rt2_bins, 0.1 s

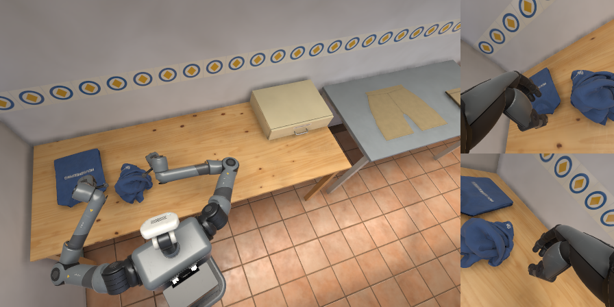R 544 -112 1066, 0 0 -100, 100 0 0, 27, tips 17 27 123, 26 70 124, 6 71 124, -15 71 121. L 571 196 1097, 1 1 -100, -100 0 -1, 40, tips 17 -19 123, 26 -75 125, 6 -75 124, -15 -75 121. Base. Camera -167 -30 2379, 37 -33 -87, -55 -83 8

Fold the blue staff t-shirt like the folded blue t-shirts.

0 125 139 122 128 128 127 171 128 128 128 128 128 128 128 128 128 128 128 128 128 128 128 128 128 128 149 128 128 128 128 128 128 128 128 128 128 128 128 128 128 128
